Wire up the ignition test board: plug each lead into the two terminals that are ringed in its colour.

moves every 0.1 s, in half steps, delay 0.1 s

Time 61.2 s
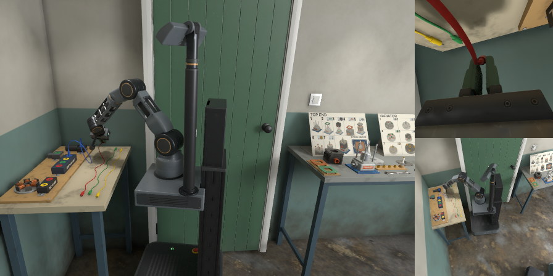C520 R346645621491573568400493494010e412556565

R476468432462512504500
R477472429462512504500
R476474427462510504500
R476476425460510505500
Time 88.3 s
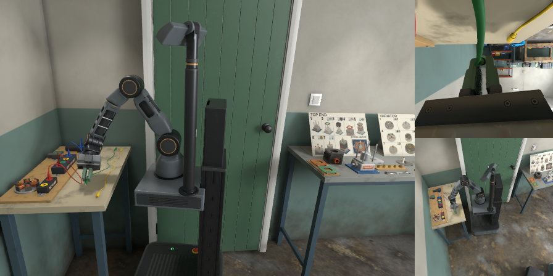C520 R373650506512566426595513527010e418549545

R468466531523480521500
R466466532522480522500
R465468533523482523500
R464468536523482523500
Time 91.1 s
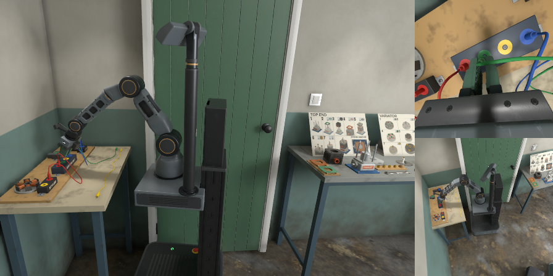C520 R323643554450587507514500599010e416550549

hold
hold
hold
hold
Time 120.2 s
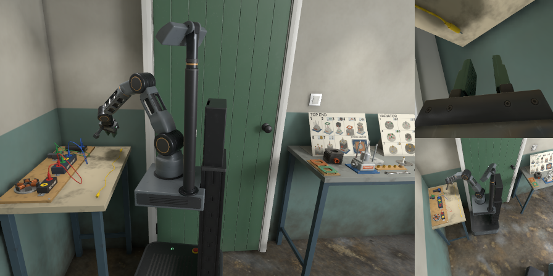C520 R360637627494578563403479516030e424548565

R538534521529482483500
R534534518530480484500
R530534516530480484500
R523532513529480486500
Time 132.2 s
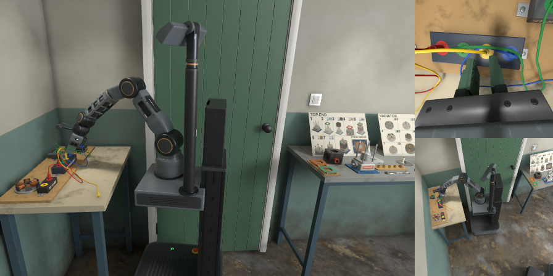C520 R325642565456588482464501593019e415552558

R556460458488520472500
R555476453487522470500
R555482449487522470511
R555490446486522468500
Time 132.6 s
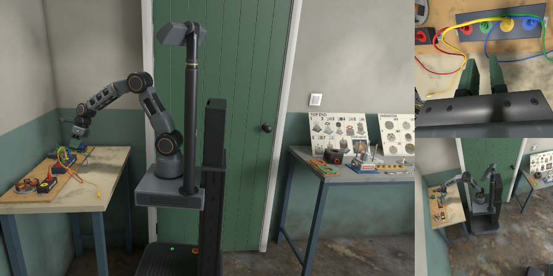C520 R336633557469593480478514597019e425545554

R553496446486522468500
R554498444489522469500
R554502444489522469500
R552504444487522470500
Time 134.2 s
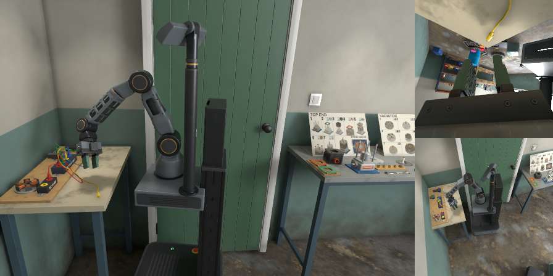C520 R378639511528579446564527572030e428544545

R532522462487522470500
R529522464487522470500
R527524468488524472500
R523524473488522472500
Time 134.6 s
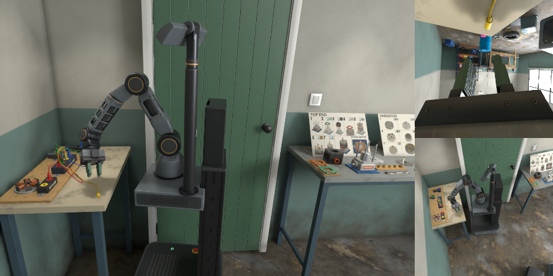C520 R385644502534567434580517558030e423546543

R518524476487522473500
R511522483489518476500
R506520491492514481500
R504520495495510489500
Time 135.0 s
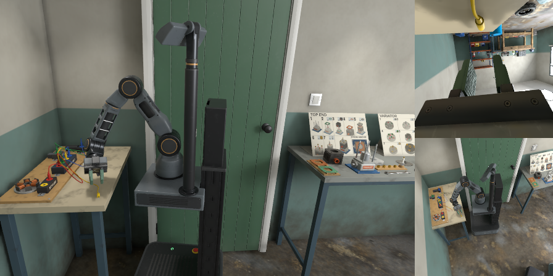C520 R389649497535554423590504544030e417550542

R503522498
R502514499
hold
R500500500500500500500
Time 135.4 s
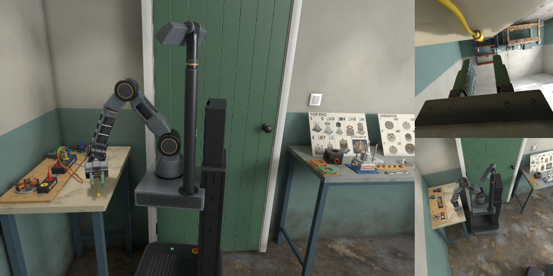C520 R390653496534550420592500539030e413553542

hold
R500500500500500500492
R500508500500498500500
R500518500
R497526499501498497500
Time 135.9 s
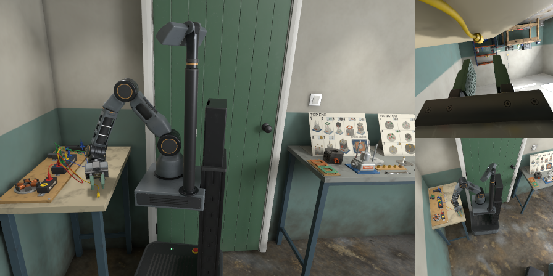C520 R390654496535550421592500540030e412553541

R498530501
R500526500
R500520500
R500514500
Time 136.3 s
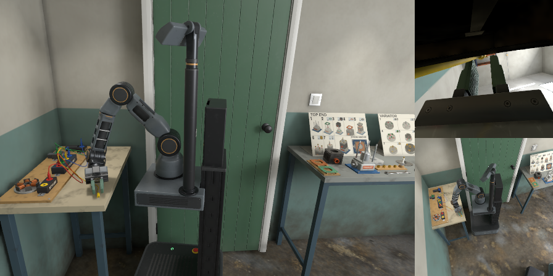C520 R390660496536550421591499541022e407557541

R500508500
R500504500
hold
hold
R500500500500500500478
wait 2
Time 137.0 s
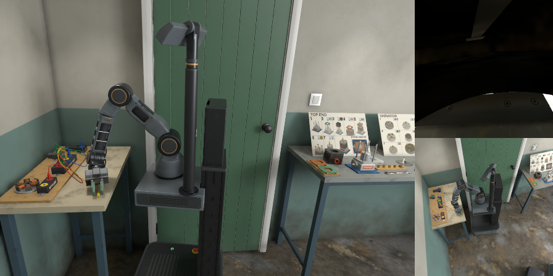C520 R390661496536550421591499541022e406559540

hold
hold
hold
hold
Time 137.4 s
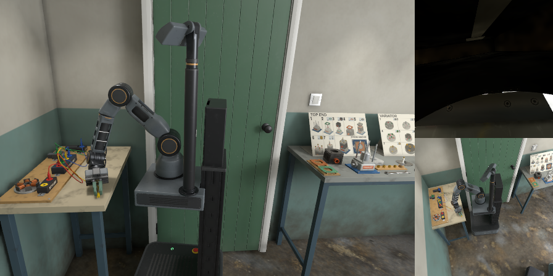C520 R390661496536550421591499541011e406559541

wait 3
R496482501504498502500
R492466498509498506500
R483458497518498512500
R474462498528496517500
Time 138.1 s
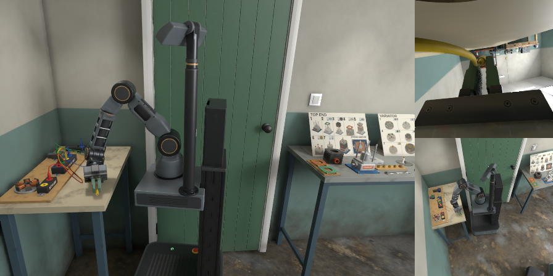C520 R388656496534557425591500542011e412553540

R464464497532496519500
R461470495532496519500
R456474496533496521500
R455478497533496521500
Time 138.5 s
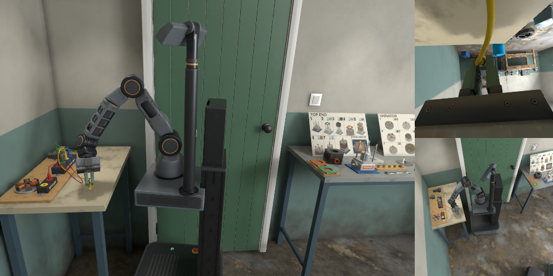C520 R381650496528575440589503545011e420548539

R451480499533496521500
R448482498533496521500
R447484497533496521500
R447484497532496519500
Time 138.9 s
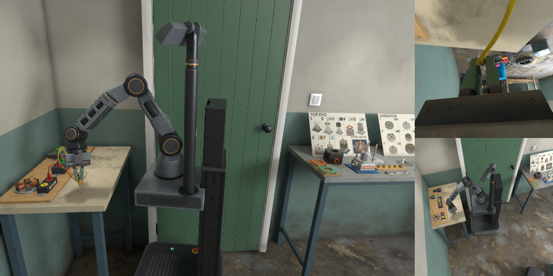C520 R370646495516591462587505549011e424547536

R444486499532496519500
R444488499533496521500
R444490499533496521500
R445492501533496521500
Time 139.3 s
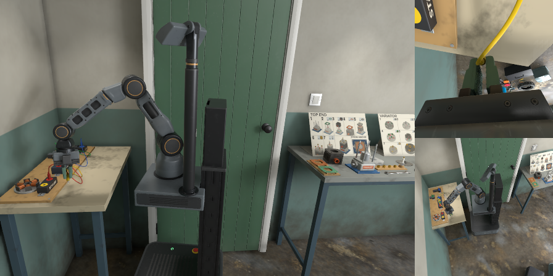C520 R358643495502599486585505553011e423548532

R445494501535496520500
R445494501532496519500
R445496501533496521500
R446498502533496521500
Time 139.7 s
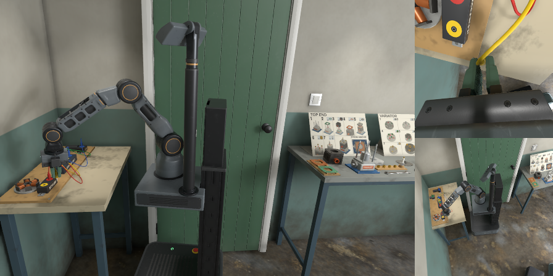C520 R346641495488599511582504556011e419552526

R451500502533496521500
R451504502532496519500
R458508502527498516500
R468512502521498513500
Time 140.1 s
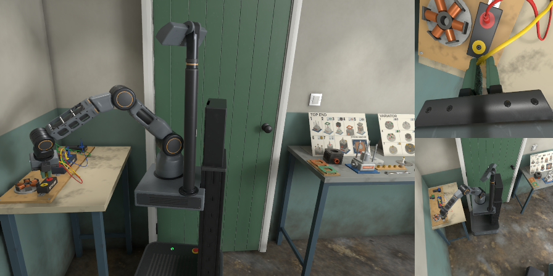C520 R335642495473591533580502559011e414558520

R479516502510498508500
R488520501
R494514502
hold
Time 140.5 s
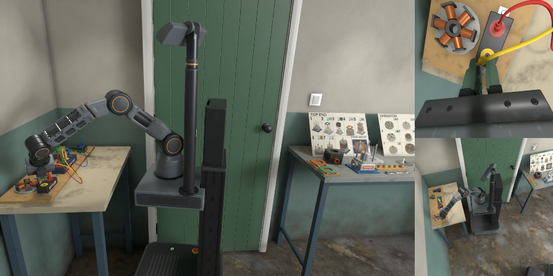C520 R331645495469587539580501560011e410563516

hold
hold
R504506502504500499500
R505512504507500500500
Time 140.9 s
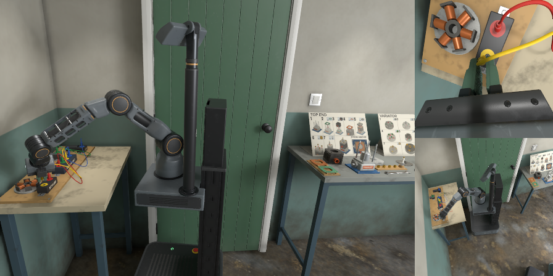C520 R331645495469587539580501560011e410563516

R505514504506500501500
R502512503
R501508502
R500508500
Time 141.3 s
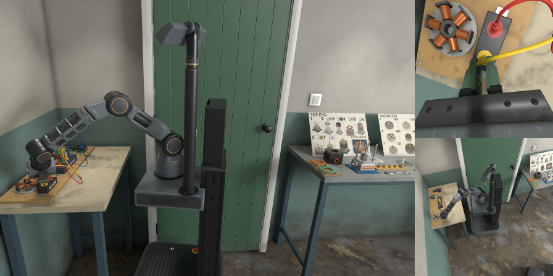C520 R332648496469585542580500560011e410564516

R500508500
R500506500
R500506500
hold
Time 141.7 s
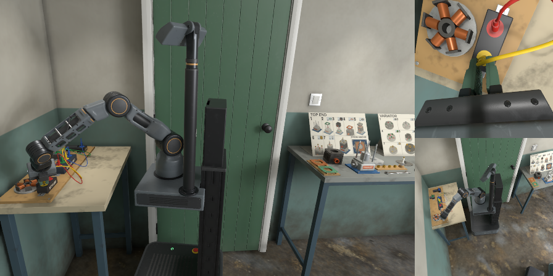C520 R332650496469585542580500560011e409565515

R500504500
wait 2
R498510501
R498518501
R498524501
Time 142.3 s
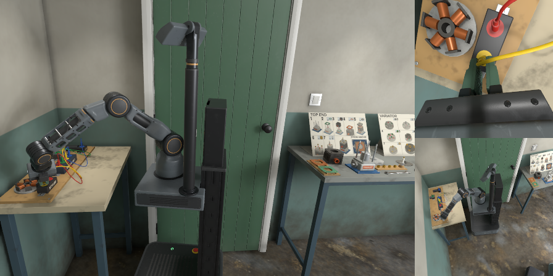C520 R332650496469585542580500560011e409565515

R497526502
R497528502
R498526501
R500520500
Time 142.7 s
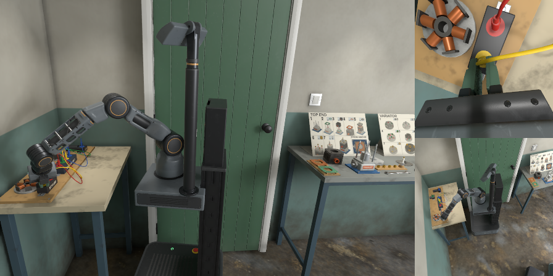C520 R332653496468585542580500560011e408566514

R500518500
R500512500
R500506500
R500502500
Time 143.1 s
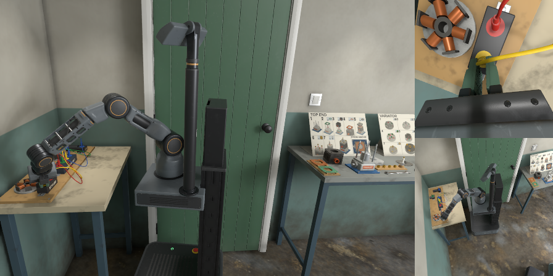C520 R332653496468585542580500560011e408566514

R500500500
R500498500
R500496500
hold
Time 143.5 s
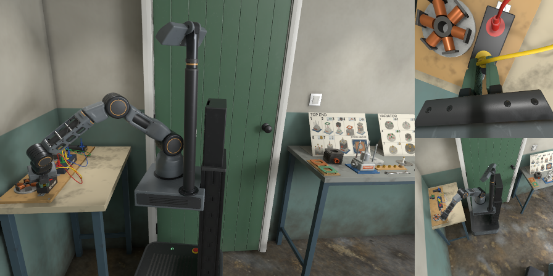C520 R332653496469585542580500560011e408566515

hold
R500496500500500500510
R500496500500500500508
hold
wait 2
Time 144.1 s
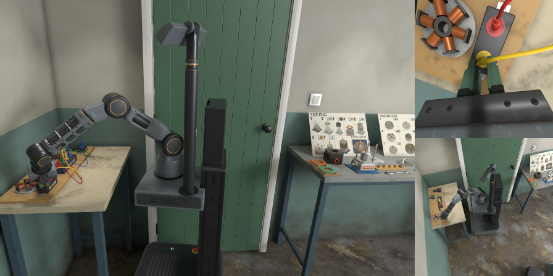C520 R332652496469586541580500560018e408566515

hold
R503490498
R509472492
R520446494
R531424503500498500500
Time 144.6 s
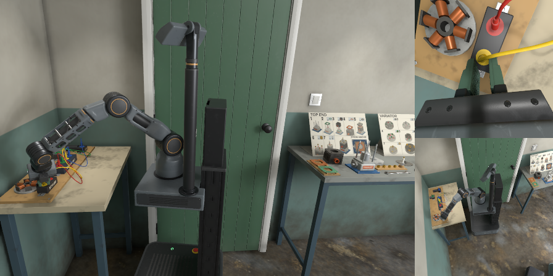C520 R332649495469585542580500560019e410565515

R542418520499494498500
R550426536498488497500
R556440552497482495540
R561452563496478493540
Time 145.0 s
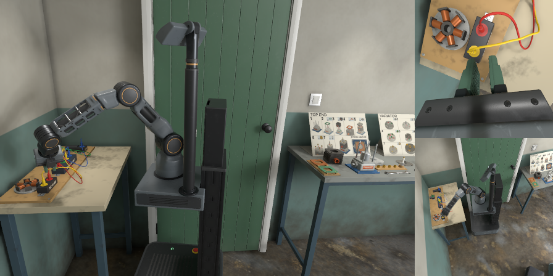C520 R341633499468586539577500564019e420553522

R563462569496474493540
R563470573496472493540
R561478573494470492540
R556484569494468492540
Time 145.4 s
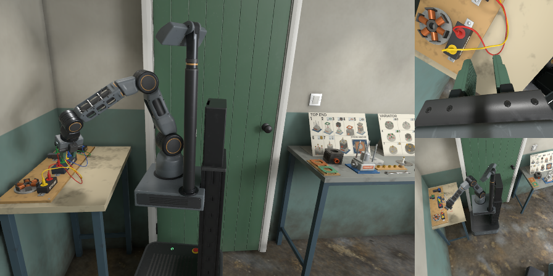C520 R354624513465589530563499577035e438541535

R544488555494470492540
R529492536496476493540
R515496519497482495532
R508498509498488497500
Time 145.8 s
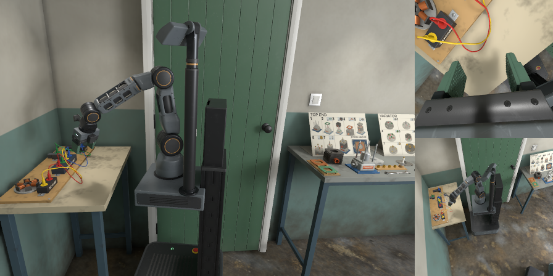C520 R364622525465592518545500589071e452538545

R502498503499492498500
hold
hold
hold
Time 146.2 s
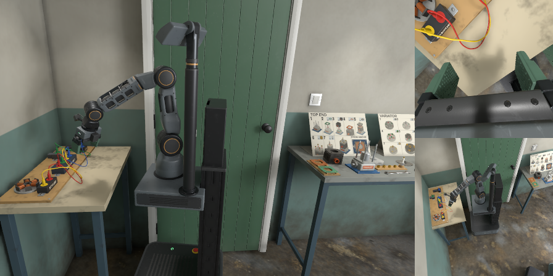C520 R365621526465593514539500592094e454537545

hold
hold
hold
hold
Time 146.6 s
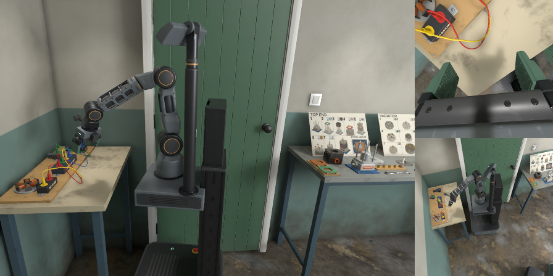C520 R365621526465593515539500592094e454537545

hold
hold
hold
hold
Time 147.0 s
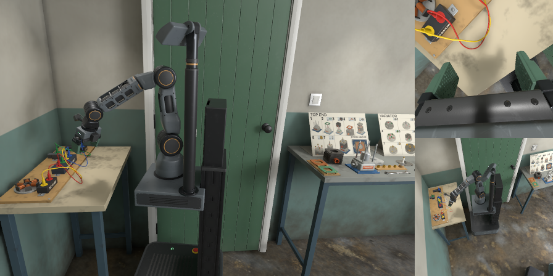C520 R365621526465593515539500592094e454537545

done
